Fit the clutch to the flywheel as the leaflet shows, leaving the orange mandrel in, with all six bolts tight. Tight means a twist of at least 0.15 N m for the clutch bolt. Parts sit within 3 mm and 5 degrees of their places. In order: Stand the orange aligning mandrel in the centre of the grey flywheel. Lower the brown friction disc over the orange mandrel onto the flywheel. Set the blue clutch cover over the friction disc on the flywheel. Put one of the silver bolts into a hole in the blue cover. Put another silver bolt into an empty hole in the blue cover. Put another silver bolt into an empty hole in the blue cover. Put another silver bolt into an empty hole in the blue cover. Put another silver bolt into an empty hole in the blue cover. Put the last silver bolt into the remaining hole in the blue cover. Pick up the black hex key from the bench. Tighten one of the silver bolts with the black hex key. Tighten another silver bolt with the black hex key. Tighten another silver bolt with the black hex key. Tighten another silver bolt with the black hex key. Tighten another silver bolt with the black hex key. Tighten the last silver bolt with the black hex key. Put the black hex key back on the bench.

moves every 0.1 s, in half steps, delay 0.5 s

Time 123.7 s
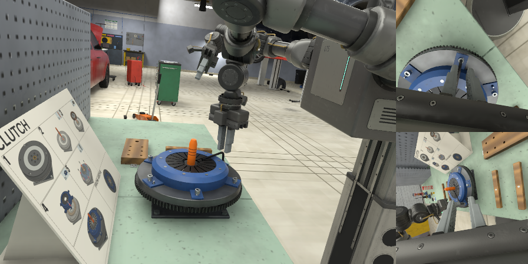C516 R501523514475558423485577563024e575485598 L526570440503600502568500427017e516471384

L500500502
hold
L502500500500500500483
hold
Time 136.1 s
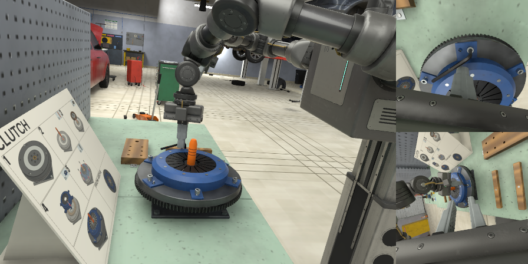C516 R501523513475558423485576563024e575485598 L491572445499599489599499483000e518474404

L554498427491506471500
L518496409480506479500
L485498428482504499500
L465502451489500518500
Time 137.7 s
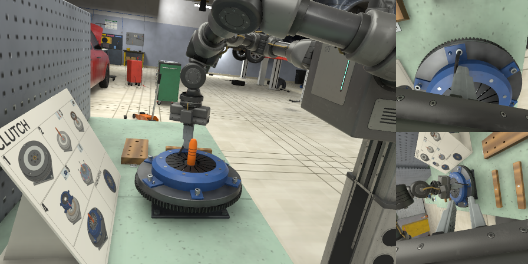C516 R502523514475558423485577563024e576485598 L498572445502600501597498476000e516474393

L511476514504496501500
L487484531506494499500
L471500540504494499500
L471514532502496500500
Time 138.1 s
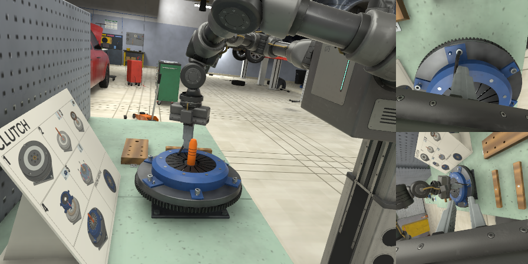C516 R502523514475558423485577563024e576485598 L499572444501600500597499476000e516474392

L484522515
L496524503
L500520500
L502512500
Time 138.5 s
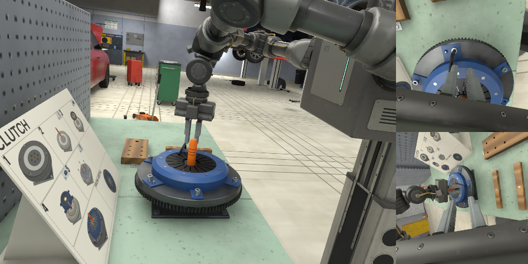C516 R501523513475558423485576563024e575485598 L501568446500600503598500479017e516472391

hold
hold
hold
hold
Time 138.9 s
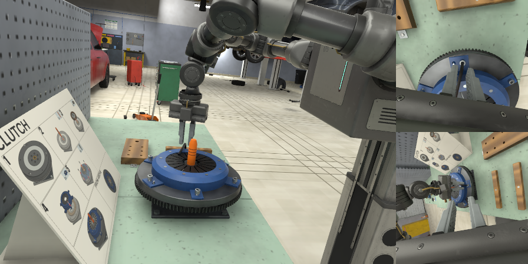C516 R501523513475558423485577563024e575485598 L497572451501600503598500481017e516475396

hold
L500500498500500500483
hold
L500500500
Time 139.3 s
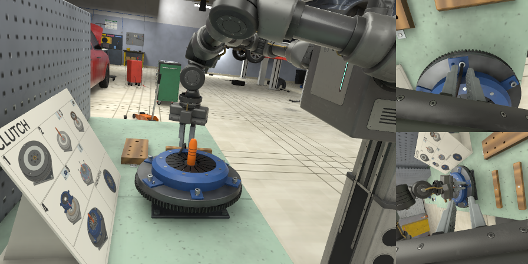C516 R501523513475558423485576563024e575485598 L497573451501600504598500481017e516477396

hold
hold
hold
L500498500
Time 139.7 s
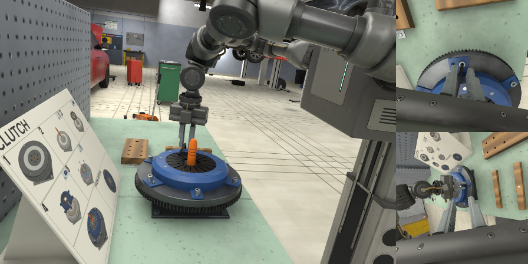C516 R501523513475558423485576563024e575485598 L497573451500600504598500481017e516476396

L500492500
L500482500
L502472500500494500500
L502468500500488500500
L498462498500478500500
L489458496498470498500
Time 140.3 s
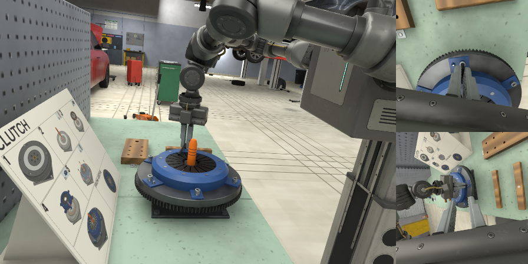C516 R501523513475558423485576563024e575485598 L497573451500600504598500481005e516476396

L472470489498464498500
L456488483498462498500
L445498477498462500500
L445500475498462500500
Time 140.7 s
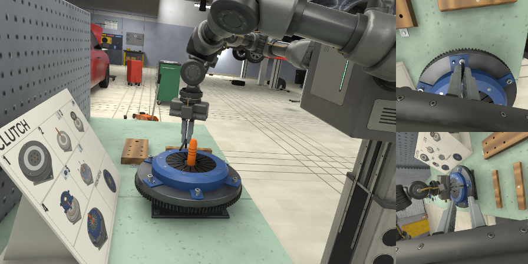C516 R501523513475558423485576563024e575485598 L497569451500600504599500485005e517474395

L448500471498462500500
L455500465498460500500
L460500458498462500500
L463500452498462500500
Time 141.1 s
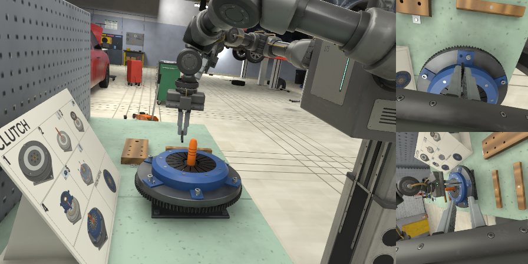C516 R501523513475558423485576563024e575485598 L492563449501600503600499508005e517472395

L468500449498464500500
L473502454498466500500
L480514467498474500500
L488526480498486500500
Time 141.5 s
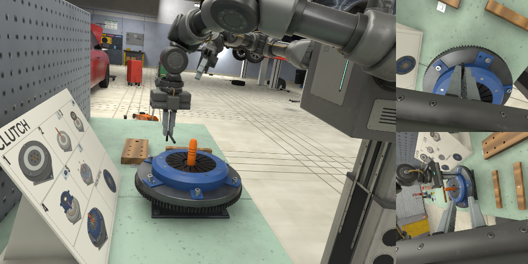C516 R501523513475558423485576563024e575485598 L482563443500600501594499534005e516474395

L495524493
L500514498500498502500
hold
L502500500500500500500
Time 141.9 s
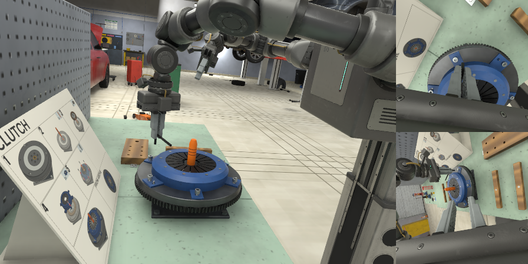C516 R501523513475558423485576563024e575485598 L475563434500600500582500557005e515476390

hold
hold
hold
L500508498500498500500
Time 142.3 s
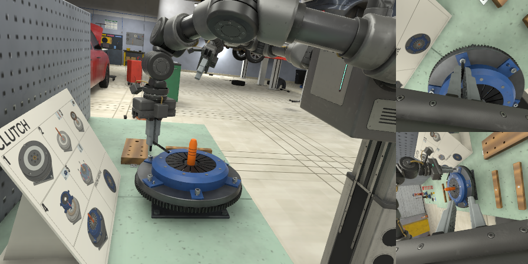C516 R501523513475558423485576563024e575485598 L473568431500600500578500562005e515479390

L502514498500496500500
L502516498
L502512500
L502510500
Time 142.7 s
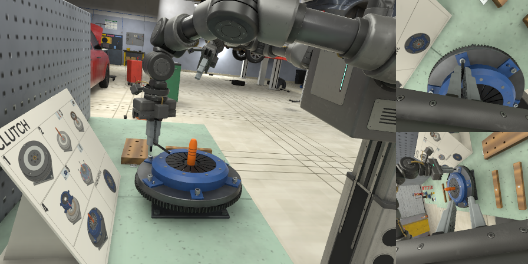C516 R501523513475558423485576563024e575485598 L473568431500600500578500562005e515479390

L502508500
L500508500
L500508500
L500506500
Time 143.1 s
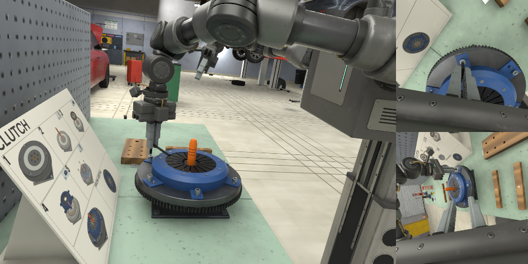C516 R501523513475558423485576563024e575485598 L474570431500600500577500564005e515481390

hold
hold
L500502498500500500510
L500502498500500500507
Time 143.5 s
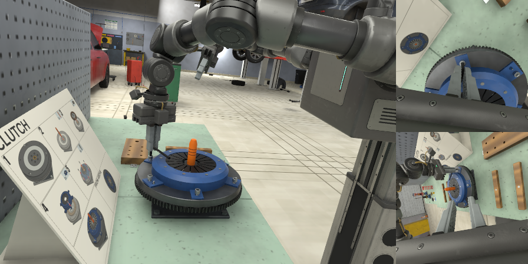C516 R501523513475558423485576563024e575485598 L474572431500600500577500564005e514482389

hold
hold
L495498507
L485496521
L475494531
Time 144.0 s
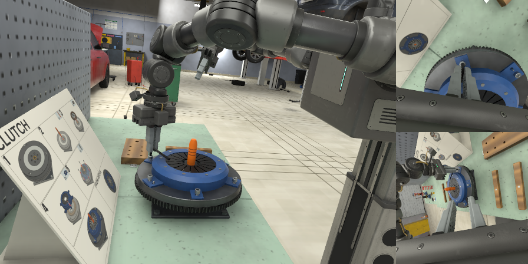C516 R501523513475558423485576563024e575485598 L474572431500600500577501564005e514482390

L470496538
L475496531
L487498517
hold
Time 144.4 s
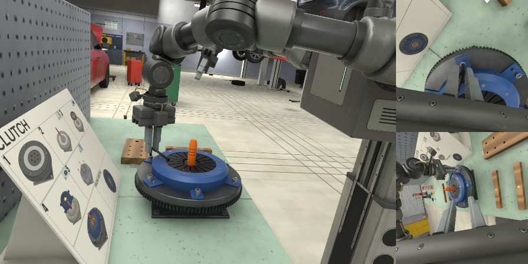C516 R501523513475558423485576563024e575485598 L473572431500600500577500564012e514483390

hold
hold
hold
L529504513513500504488
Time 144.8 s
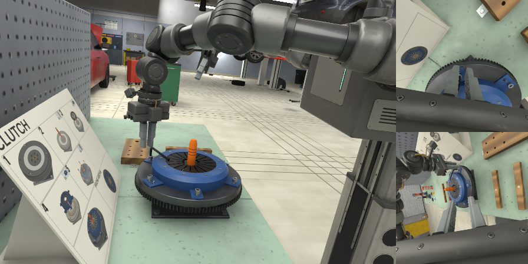C516 R501523513475558423485576563024e575485598 L468572438500600500577500564012e516485403

L554502521524500508500
L567496500522500498500
L562494471509500484500
L545498455498502478500
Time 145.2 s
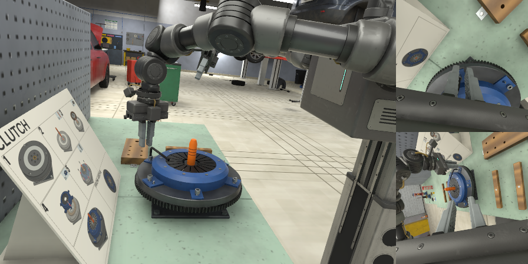C516 R501523513475558423485576563024e575485598 L468571438500600500577500564012e517485404

L523502457490504479500
L505502460487506486500
L496500464486506492500e502488524
L485500460485506497500e503486530
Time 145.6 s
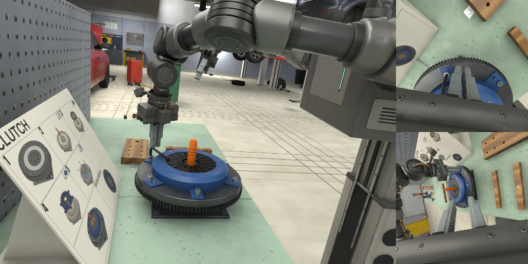C516 R501523514475558423485577563024e576485598 L476572440498599510577495563000e514484387

L475500462484506501500
L460500471481506507500
L448500483482506513500
L443500500487506519500
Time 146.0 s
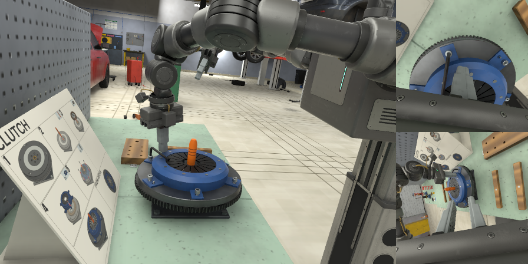C516 R501523514475558423485577563024e575485598 L481572432511599506578488562000e514483384

L446502516494506521500
L457502532500506522500
L470502546508506521500
L488500557515508518500
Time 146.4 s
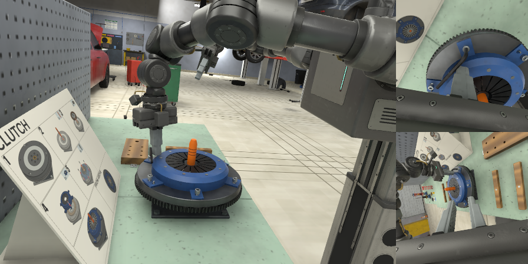C516 R501523513475558423485576563024e575485598 L477572424510599495580495560000e515482391

L502500555519506513500
L506500535513504506500
L504500513
hold
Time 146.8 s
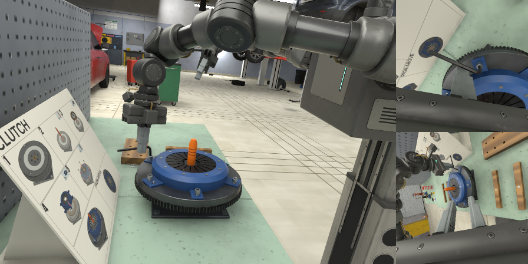C516 R501523513475558423485576563024e575485598 L466572427497599489582509556000e516483400

hold
hold
L514500512508502499500
L530498521515504495500
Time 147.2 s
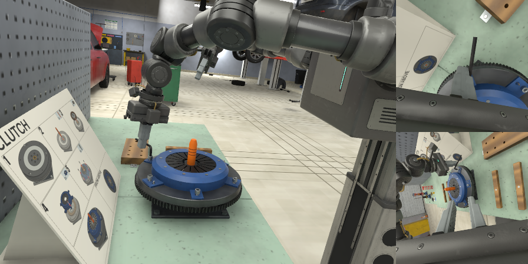C516 R501523513475558423485576563024e575485598 L465572437487599499583511554000e515482397

L549498522518506489500
L563496509515506483500
L571498479508506474500
L565498446497508470500
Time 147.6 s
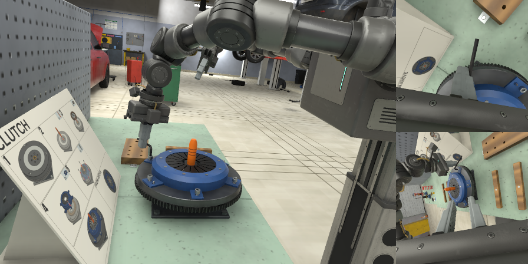C516 R501523513475558423485576563024e575485598 L465572437488599499584511554000e515482397

L530498419481508475500
L486500411471506485500
L441502433468506502500
L415502470475506517500
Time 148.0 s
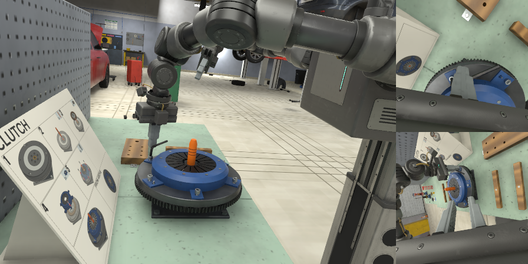C516 R501523513475558423485576563024e575485598 L474572441494599510586500552000e514482388

L412500520487506529500
L431500559504506532500
L473502586519506525500
L516500591529506515500
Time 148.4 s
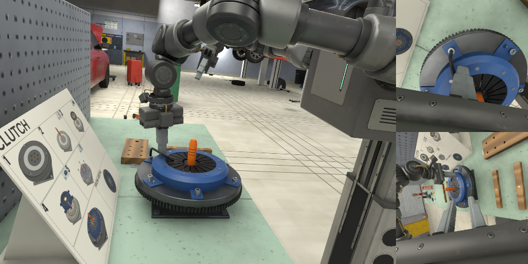C516 R501523513475558423485576563024e575485598 L480572427510599500587491548000e514480386

L562498564530506497500
L586496527525506483500
L587496476511506472500
L568498437496508468500
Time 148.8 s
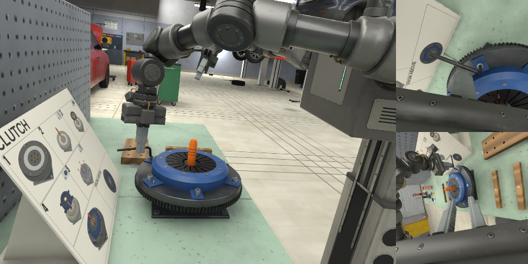C516 R501523514475558423485577563024e575485598 L465572428496599491589508545000e516483400

L523498413481508475500
L478500410472506489500
L434500439470506505500
L413502479475506521500
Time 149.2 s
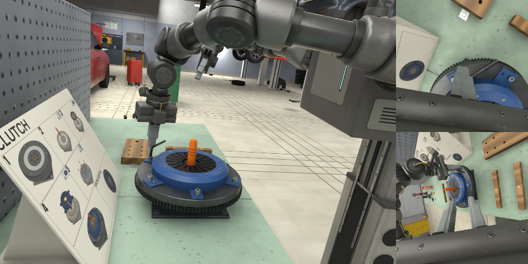C516 R501523513475558423485577563024e575485598 L474572441495599509591501542000e515481390

L416502529489506530500
L437502568506506532500
L483502586520506523500
L528500586530506509500e492500453
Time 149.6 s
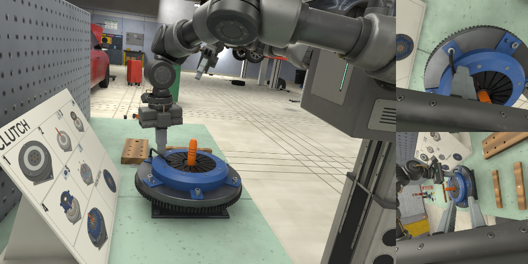C516 R501523513475558423485576563024e575485598 L480572426510599500592491539000e514480387

L567496557531506492500e488498423
L589496519525506479500
L584496469507506470500
L561498430492508469500
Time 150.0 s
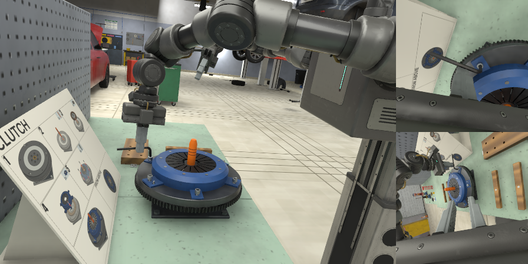C516 R501523514475558423485577563024e575485598 L464572429494599491593509535000e516482400

L514500410478508478500
L470502414470506491500
L430500448471506509500
L410500488478506522500
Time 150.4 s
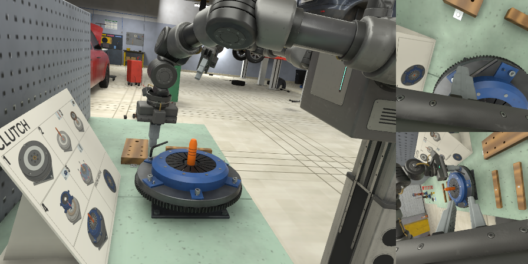C516 R501523513475558423485576563024e575485598 L475572441496599510595501533000e514482389

L417500537493506532500
L444500573510506531500
L492500589524506520500
L537500583530506507500
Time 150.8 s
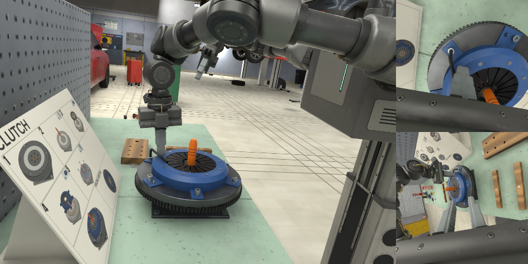C516 R501523513475558423485576563024e575485598 L479572426510599498595491529000e514480388

L574498550529506491500
L591496508522506478500
L578496458505506469500
L554498425491506471500
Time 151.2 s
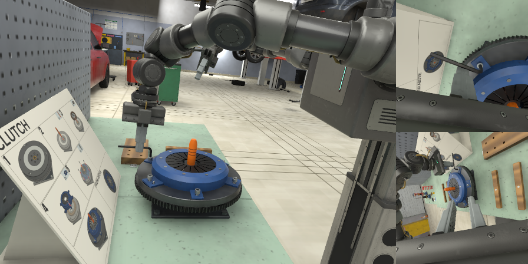C516 R501523514475558423485577563024e575485598 L464572430493599492596509525000e516482400

L517500426484504493500
L488502445484502513500
L473502464489500516500
L471500473
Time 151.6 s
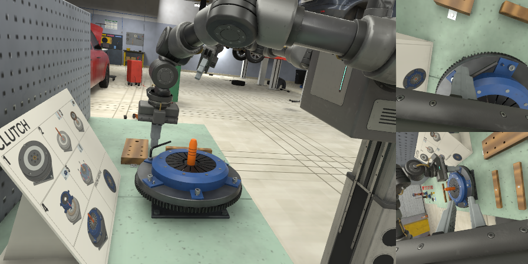C516 R501523513475558423485577563024e575485598 L476572441496599510597501522000e514481388

L469500475
L470500479
L476500482
L483500483
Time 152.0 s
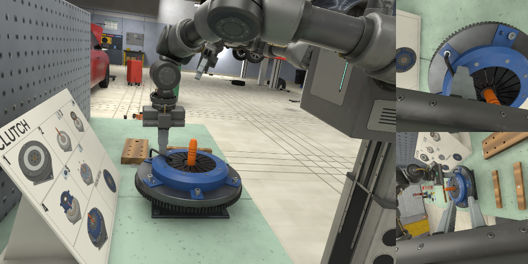C516 R501523513475558423485576563024e575485598 L481572428503600503598497520000e514478382

hold
hold
L508494497496498503517
L528490507
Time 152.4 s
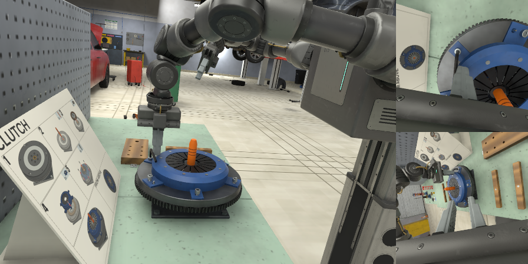C516 R502523514475558423485577562024e576485598 L477572426501600501598499519000e514479382

L525480514501494504500
L505478517503488504500
L473482519504484501500
R503500504 L455498520504484501500
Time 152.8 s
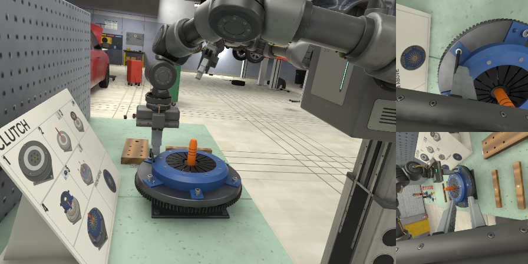C516 R502523514475558423485577562024e576485598 L477572426501600501598498519000e514479382

L460514515
L479522508
R499498496 L496524501
L501520496
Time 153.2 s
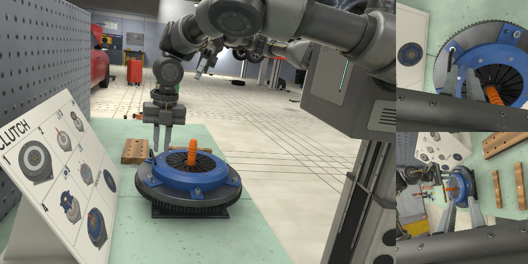C516 R501523513476559423485576563024e575485598 L480569427499600502597500524017e515476381

L502512498
L500506500
hold
hold
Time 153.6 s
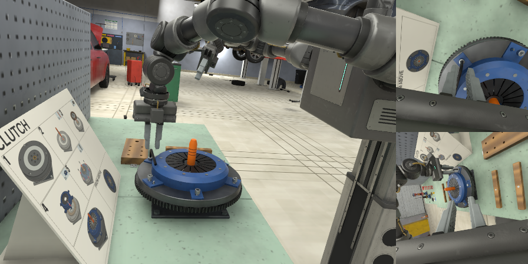C516 R501523514475558423485577563024e576485598 L473571431499600503595500531017e515479386

R500500500
L502500498500498500483
hold
L500500500
